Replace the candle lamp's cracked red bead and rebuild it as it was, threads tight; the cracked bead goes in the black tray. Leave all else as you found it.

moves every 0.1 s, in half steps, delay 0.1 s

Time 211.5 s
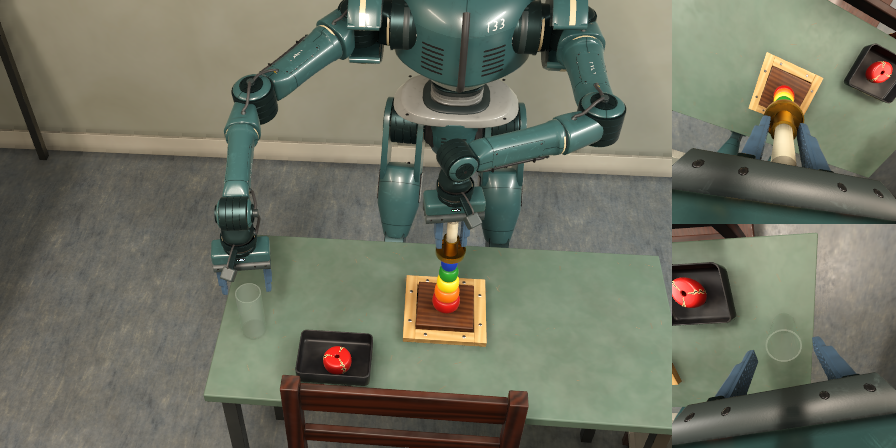C546 R444831529500600500400500493077e450769604 L546813540500600500404500473038e616759568

L502500500500386500500
L500500500500384500500
L500500500498392500500
L500500500500432500500
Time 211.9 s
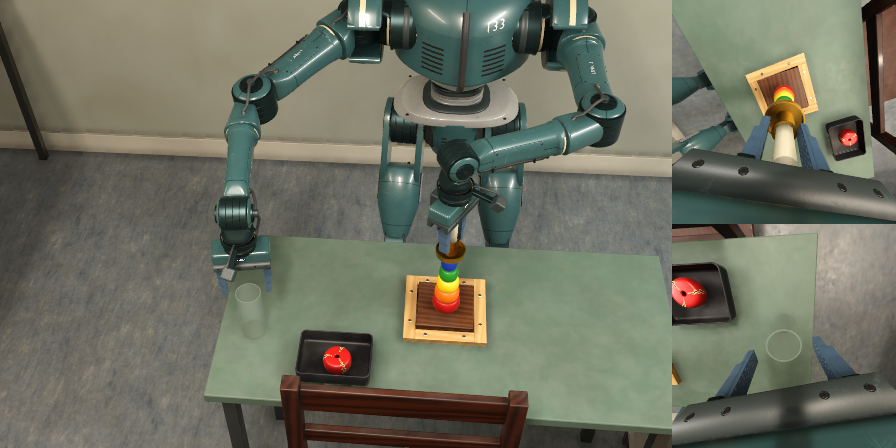C546 R444832529500600500400500493077e450769604 L546813540500600500455500411038e616759568

L500500500500476500500
L500500500500496500500
hold
L500500500500508500484
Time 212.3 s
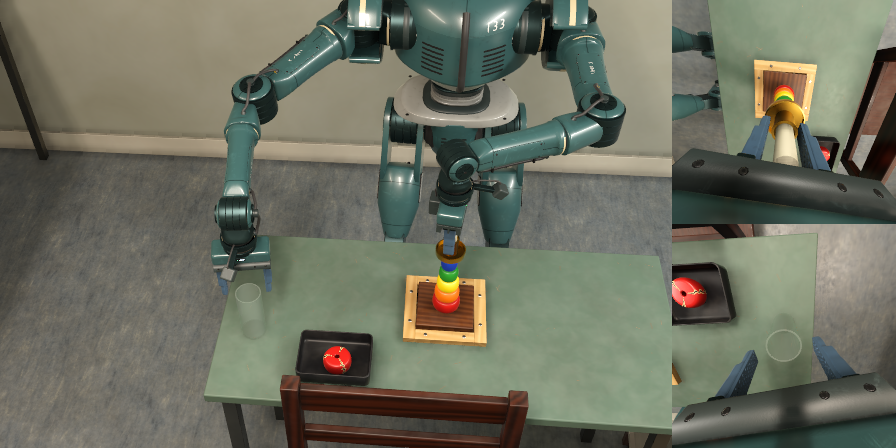C546 R444832529500600500400500493077e450769604 L546813540500600500474500403038e616759568

L500500500500546500500
L500500500500588500500
L500500500500610498500
L500500500500614498500
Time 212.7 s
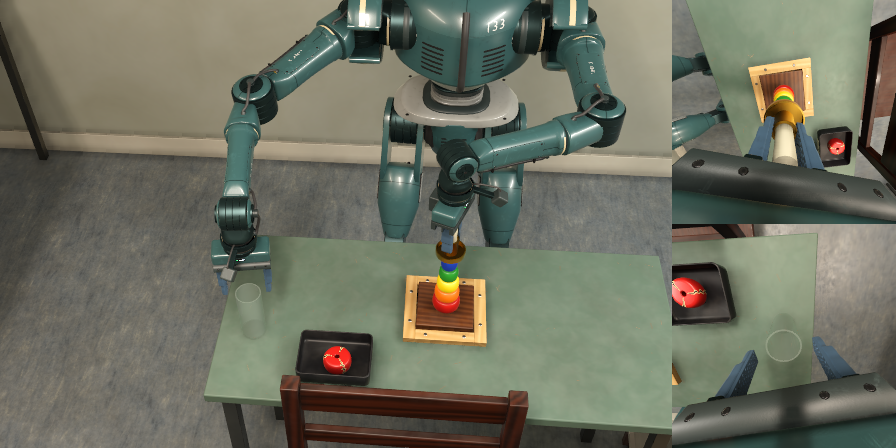C546 R444832529500600500400500493077e450769604 L546813540500600500436500423029e616759568

L500500500500614498491
L500500500502614500500
L500500500502614498500
L500500500500614498500
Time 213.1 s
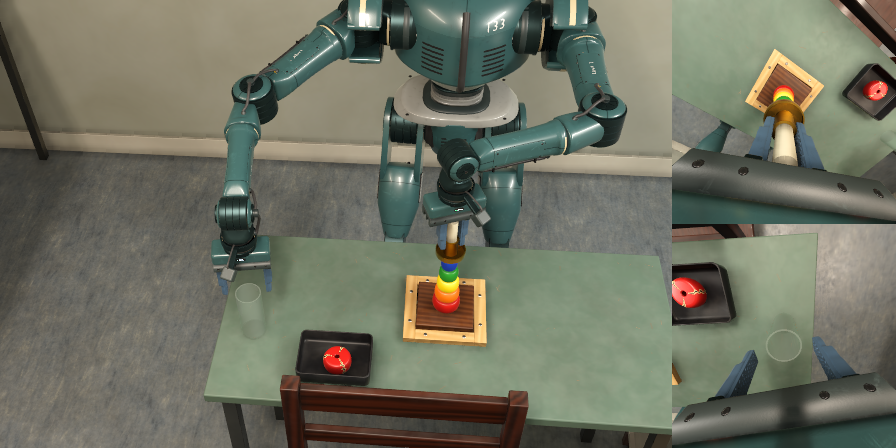C546 R444831529500600500400500493077e450769604 L547813540500600499401499485029e616759568

L498500498500614498500
L498500498500614498500
L498500500500616498500
L500502500500614498500
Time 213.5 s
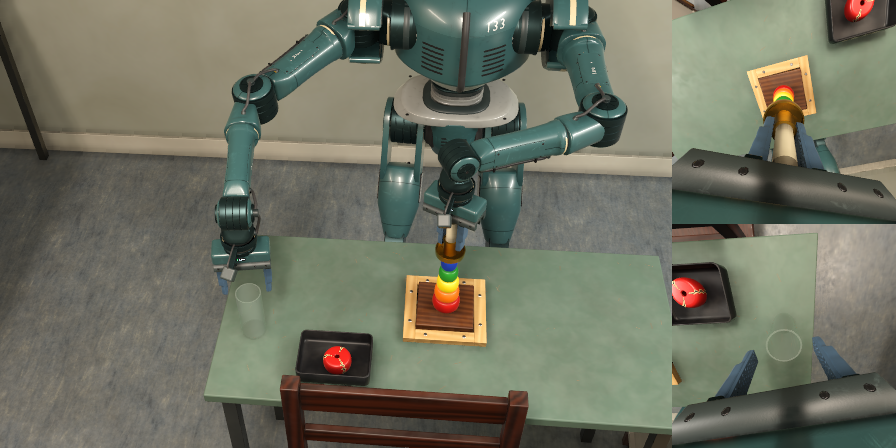C546 R444831529500600500400500493077e450769604 L547813540499600500430499571028e617759568

L498502500500614498500
L498500500500614498500
L498500500500616498500
L498502500500616498500
